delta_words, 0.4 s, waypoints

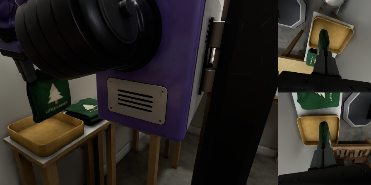R -292 151 655, -13 98 -14, 93 7 -37, 7. L -344 152 530, 2 97 24, -93 -7 37, 7. Base. Camera 1149, 1 34 94, 100 -4 0

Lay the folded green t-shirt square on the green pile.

R right 0 tipaway 0 close 1 L right 0 tipaway 0 close 1 B519498384
